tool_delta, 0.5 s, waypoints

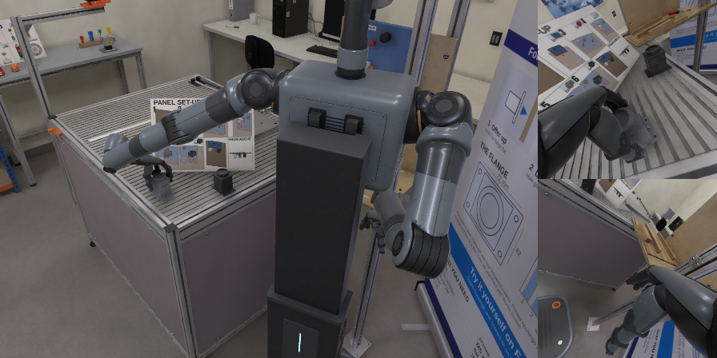R 341 912 973, 1 100 -1, -26 1 96, 96, tips 17 -13 122, 29 106 123, 6 107 125, -18 107 121. L -410 900 1258, 15 98 -13, -64 0 -77, 67, tips 17 -5 124, 27 -88 125, 6 -89 125, -13 -40 67. Base. Camera 1854, 0 57 82, 100 0 0

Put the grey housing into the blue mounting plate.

R500500500 L500501500500500500493t500496500i500505500m500505500r500500500 B500500500
